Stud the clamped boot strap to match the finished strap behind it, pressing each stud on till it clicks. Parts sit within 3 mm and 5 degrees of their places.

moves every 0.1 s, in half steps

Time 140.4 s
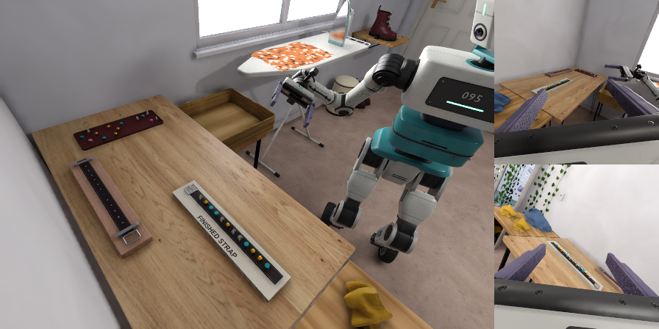C543 R547613438472507404412460523128e630644520 L656597337406507533529467590128e755638363

hold
R501498498
R500492493497500501500
R499482483490498501500e492502495
R499470471485496502500e485504493
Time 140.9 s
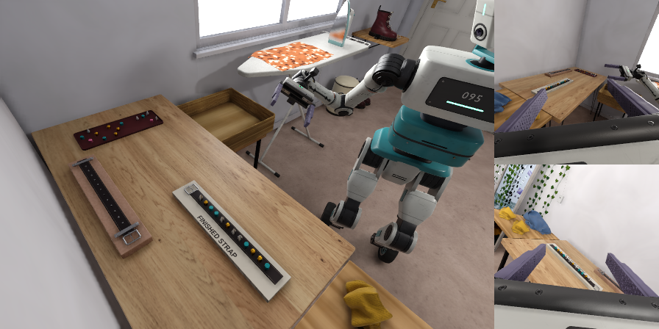C543 R547611436472504404411460524128e629644519 L656597337406507533529467590128e755638363

R500458462480496502500e480506490
R502446456474494500500e478506486
R503436450469494500500e473506483
R504428446466494497500e469508478
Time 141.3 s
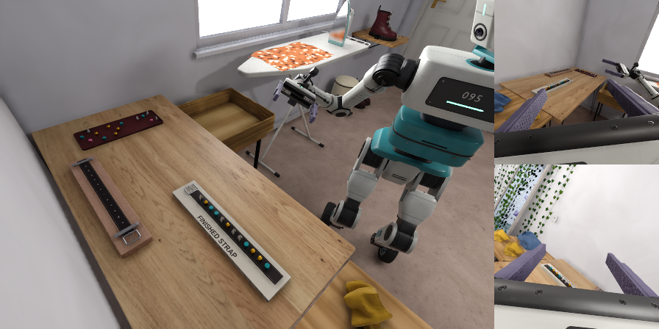C543 R547600426476486404410465527128e624645517 L656597337406507533529468590128e755638363

R505420444462492492500e464510475
R502416444459492490500e459508471
R501416446458492485500e457506470
R499420445459490479500e454502468
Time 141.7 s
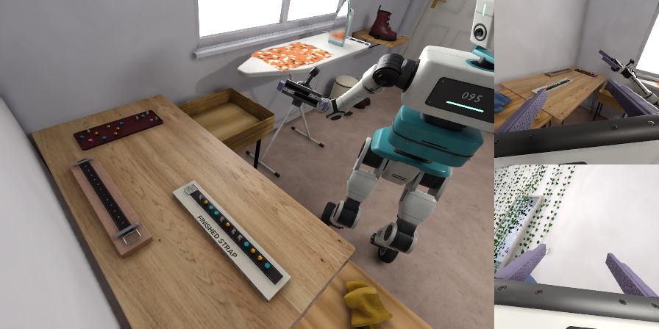C543 R548584415480462410407479530128e615647511 L656597337406507532529467590128e755638363

R498426444461490475500e452500464
R493438444464492470500e450498463
R492452438470492465500e448496462
R491468428478490460500e446492458
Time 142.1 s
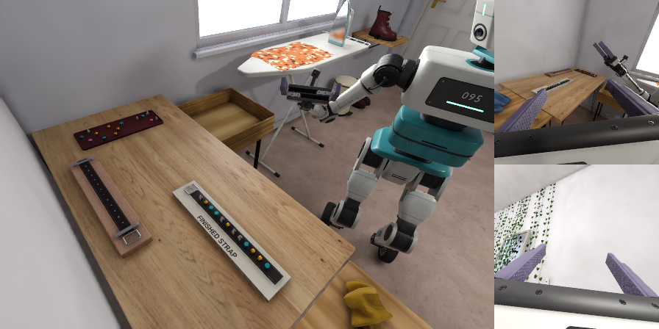C543 R547567400474441423404511524128e604646502 L656597337406507532529467590128e755638363

R496482417485488457500e446488454
R504498408494488458500e446484451
R517510402502488463500e446480451
R530520396511488467500e445476448
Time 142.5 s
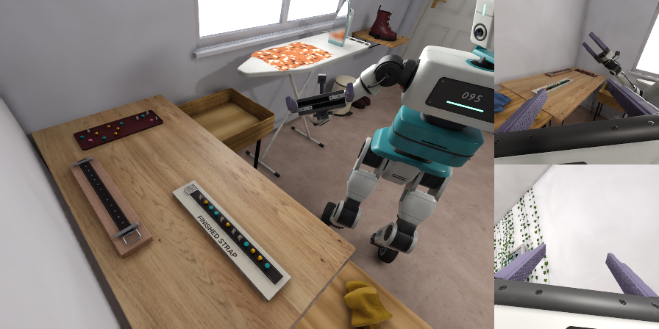C543 R548566380463447424410542514128e592644491 L656597337406507532529467590128e755638363

R543524395517488473500e447470445
R558532394525486480500e447466445
R566540400531486484500e449460446
R570548409535486489500e451456450
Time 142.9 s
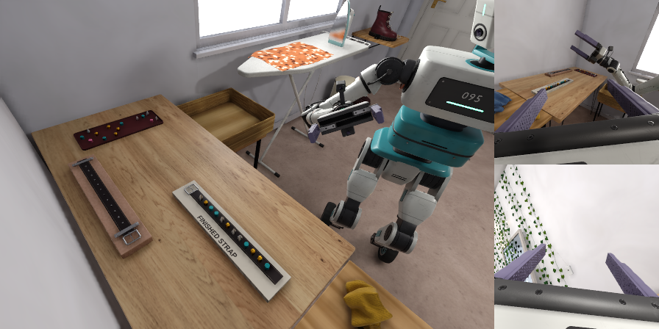C543 R560573357463468413418555515128e581637478 L656597337406507532529467590128e755638363

R574556421538486496500e455452455
R570568435542488501500
R563574450546490506500
R555580466547492508500e464444467
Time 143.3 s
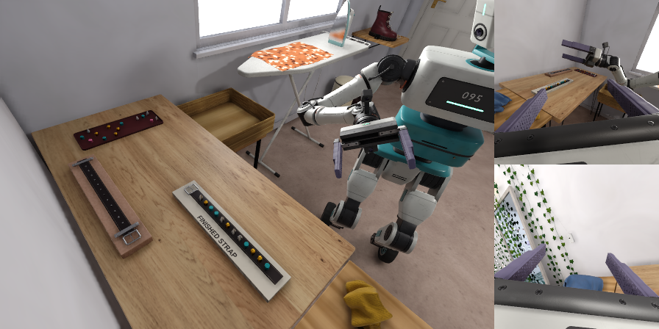C543 R573585343469493405417550523128e573628468 L656597337406507532529467590128e755638364

R542582482548494509500e464442475
R530584498549496512500e471446479
R514582511548498514500e475448484
R498578525547500511500e478450490
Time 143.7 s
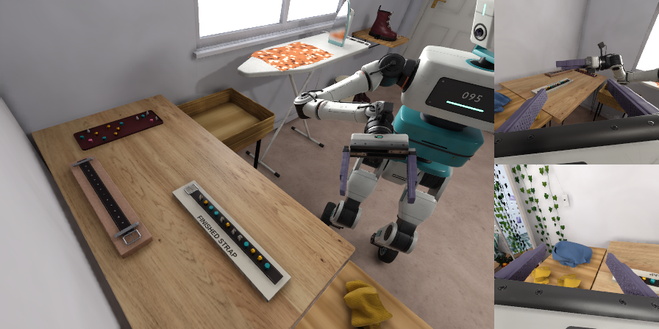C543 R581606341470528409412528538128e567616463 L656597337406507533529467590128e755638363

R484570537547502511500e481454497
R477558544544502509500e484456499
R477546544537504505500e486466503
R477534540529504502500e490472505
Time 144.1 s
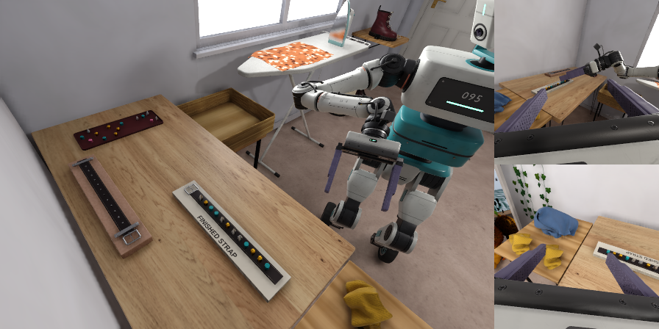C543 R577618349466551421411510545128e563607463 L656597337406507533529467590128e755638363

R480524535522502502500
R486516529518500502500
R493510519512500500500
R495504508507502500500
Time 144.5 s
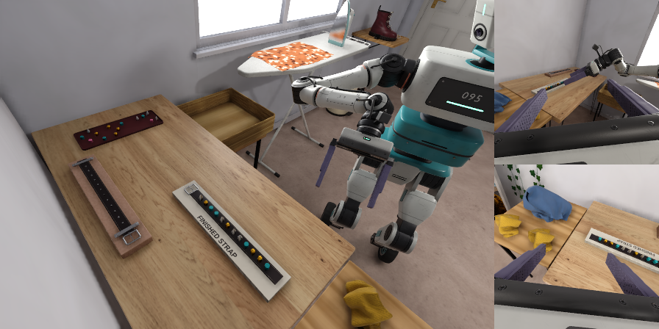C543 R574624357464563431412501547128e562604465 L656597337406507533529467590128e755638363

R498502503
hold
hold
hold
B500500498
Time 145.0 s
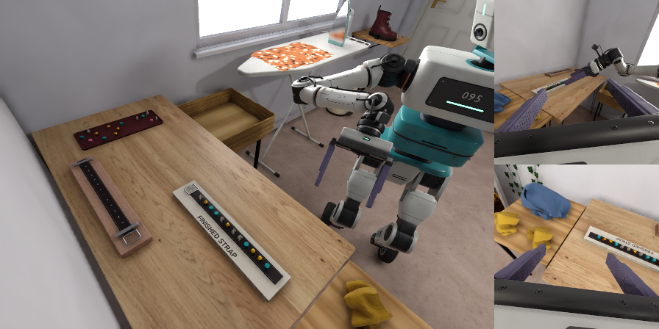C543 R573624357464564433412500548128e562603464 L656597337406507533529467590128e755638363

B500500491
B500500482
B500500473
B500500465
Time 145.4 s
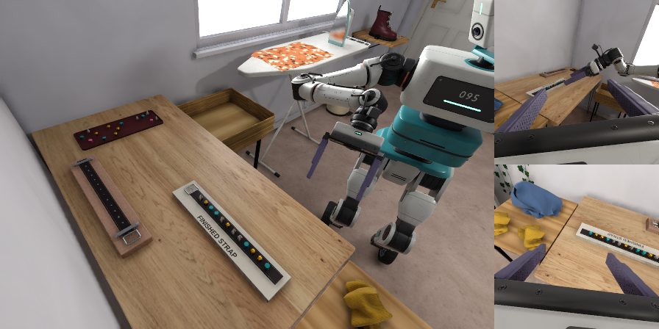C543 R567624365459564435415500553128e562603471 L648597340408507539534467588128e750638361

R499500502 L497500501 B500500458
B500500450
B500500443
B500500438
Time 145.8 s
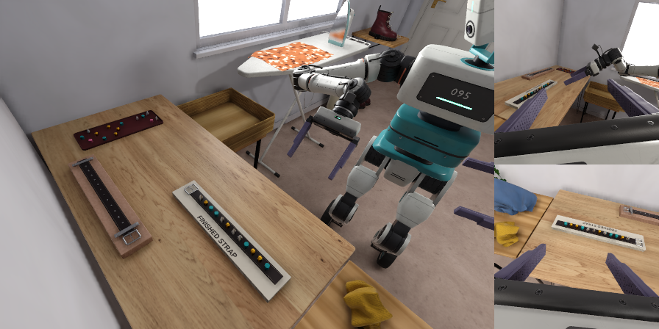C543 R556624384451564441424500564128e566603491 L632597348414507551546467582128e735638353

R499500502 B500500433
B500500428
L499500502 B500500424
B500500422
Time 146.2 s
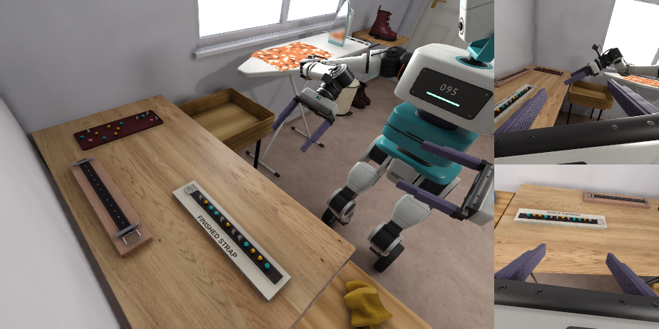C543 R542624421438564455442500581128e577603519 L607597367430507571566467568128e711638347

B500500421
B500500421
B500500421
L500500500500500500500 B500500422
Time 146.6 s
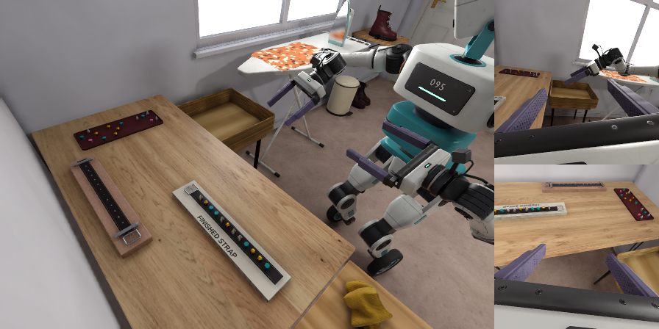C543 R538624460429564472464500593128e596603546 L588597391449507586580467550128e684638346

B500500425
B500500428
B500500432
L501500498 B500500438
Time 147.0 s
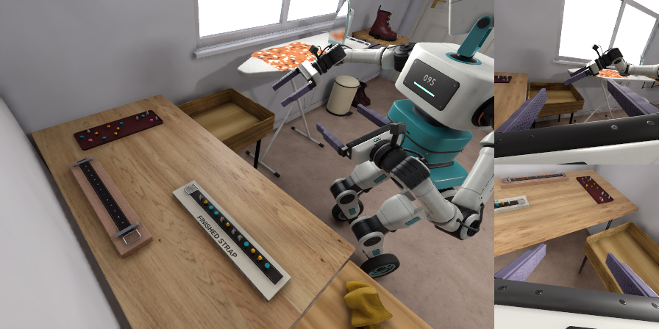C543 R543624494424564488485500599128e619603566 L577597416470507595589467531128e660638352

B500500444
B500500450
B500500457
R499500497 B500500465
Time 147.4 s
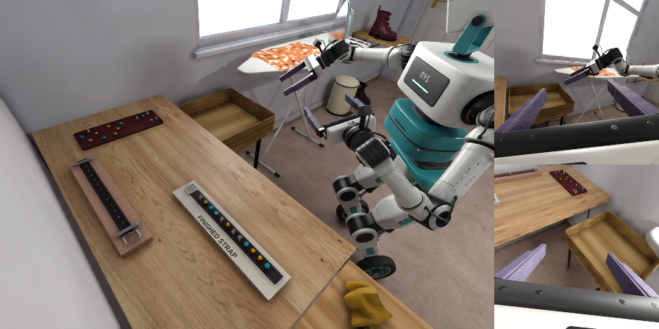C543 R550624516423564500500500600128e638603576 L572597434484507598593467518128e644638358

L501500498 B500500473
B500500482
L499500497 B500500491
R498500499 L499500497 B502500497
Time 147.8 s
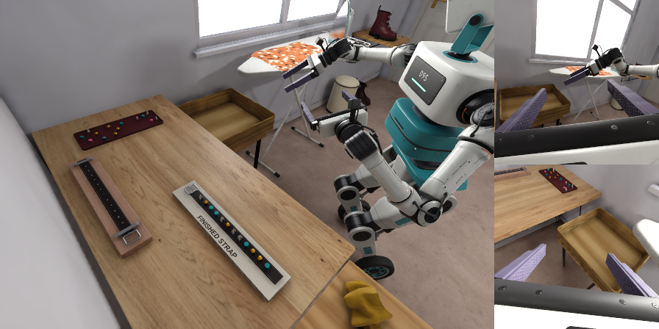C543 R553624522423564503505500600128e645603579 L571597439488507599594467513128e638638362

B508500500
B517500501
B526500501
B535500500
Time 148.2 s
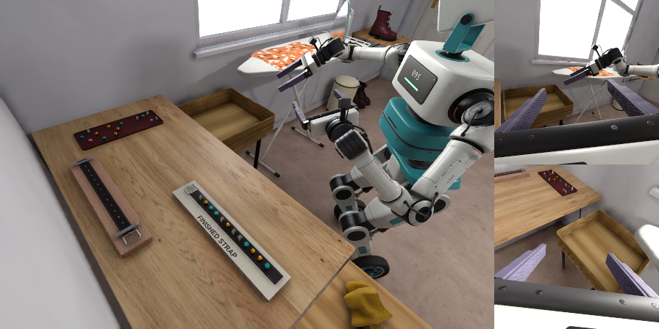C543 R544624522423564503504500600128e637603579 L563597439488507599594468514128e632638362

B542500500
B548500500
B554500501
B560500501
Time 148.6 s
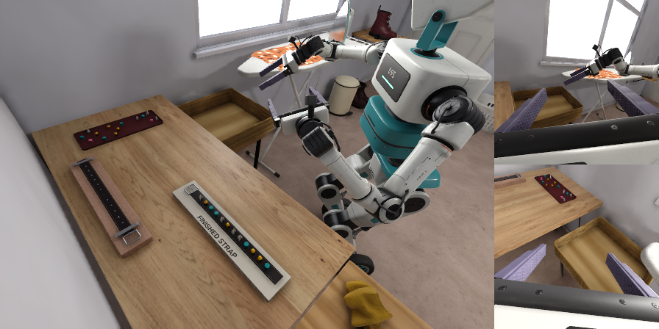C543 R525624523423564503504500600128e616603580 L544597440488507599594468514128e611638362

B564500501
B566500500
B567500500
B567500501
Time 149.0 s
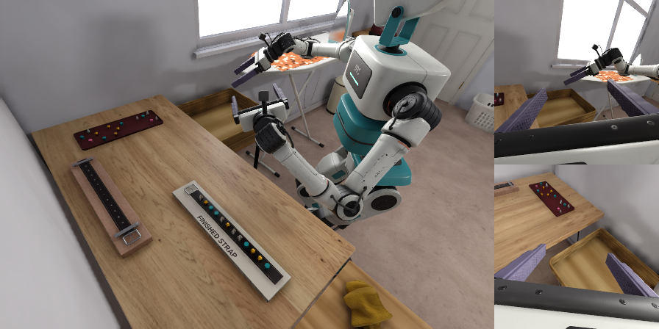C543 R492624524423564503504500600128e587603581 L510597441488507599594467514128e581638363

B567500501
B566500501
B563500501
B558500501
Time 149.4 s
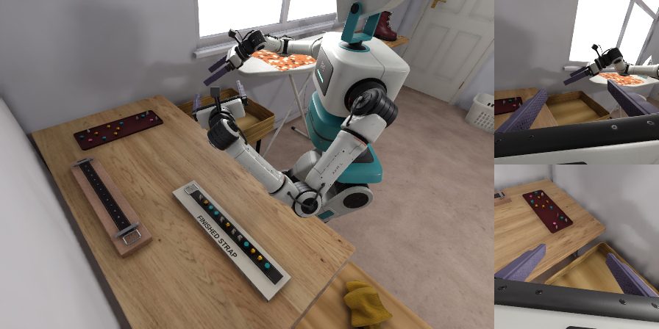C543 R462624524424564503504500600128e557603582 L481597442488507599593467514128e552638364

B552500500
B547500500
B540500500
B532500501
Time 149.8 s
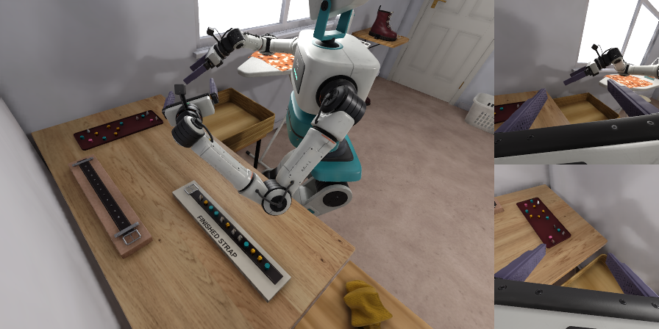C543 R442624525424564503504500600128e535603583 L461597442488507599593467514128e531638365

B524500501
B516500500
B507500500
B501500504
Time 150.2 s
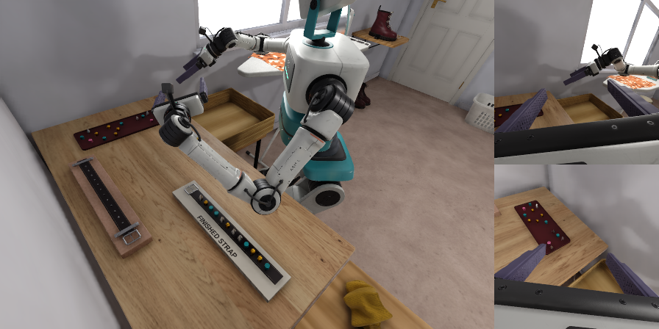C543 R437624525424564503503500600128e528603583 L456597442487507599593467514128e523638365

B499500512
B500500522
R499500497 L499500497 B500500531
R499500497 B500500540
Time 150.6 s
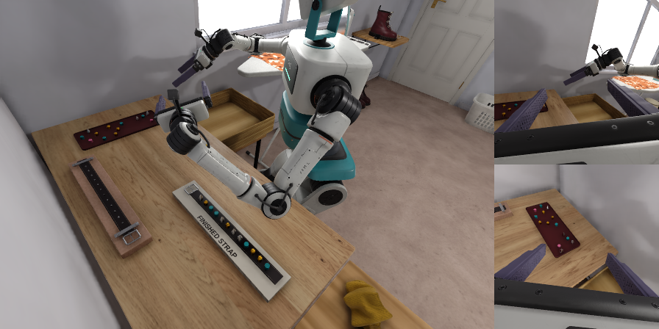C543 R432624513424564497496500600128e520603579 L458597433480507598592467521128e530638362

L501500498 B501500549
B501500557
R499500497500498500500 B500500563
L501500498 B500500568
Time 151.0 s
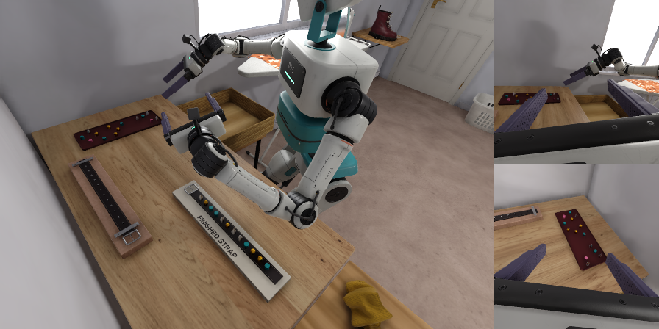C543 R425624485426564482477500597128e500604567 L465597411462507592587467538128e547638355

L501500498500498500500 B500500573
R498500499 B500500576
B500500578
B500500578
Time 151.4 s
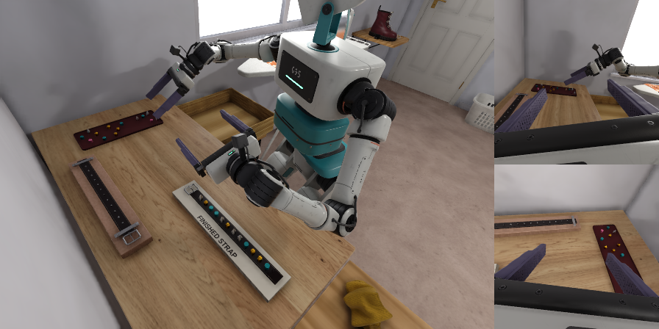C543 R423624453431564467457500590128e478604546 L478597388443507582576467556128e573638350

B500500578
B500500576
B500500573
B500500568
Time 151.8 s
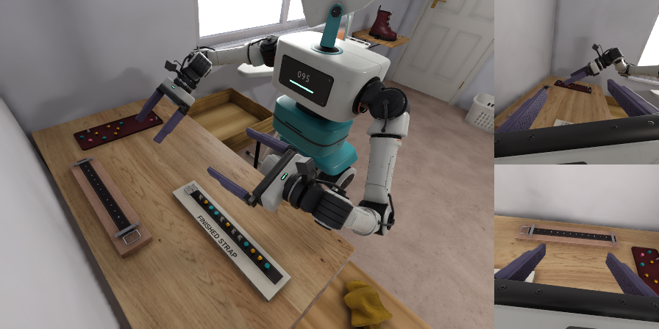C543 R429624416440564452437500578128e460604519 L497597366425507566561467572128e599638352

B500500563
B500500556
R499500502 B500500549
B500500541
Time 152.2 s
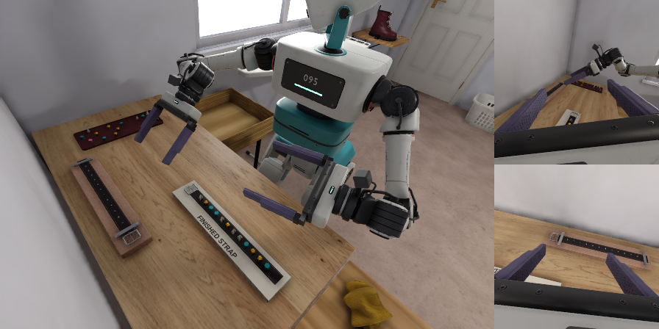C543 R440624388451564441423500564128e451603497 L517597352414507551546467583128e618638357

L499500502500502500500 B500500532
R501500503 B500500522
L497498501 B500500512
R498500503500502500500 L497498501
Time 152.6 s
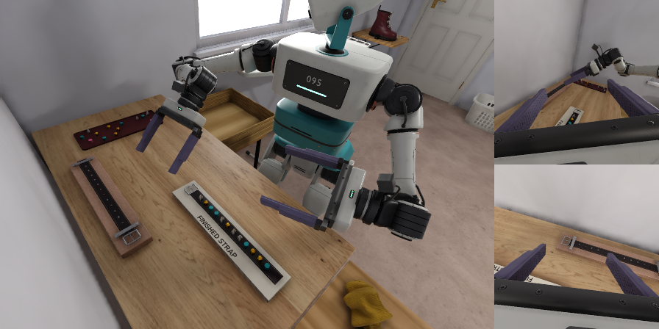C543 R445624380454564439420500560128e449603488 L523597349412507546542467585128e625638360

hold
hold
L500500500
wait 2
R491502514500504500500
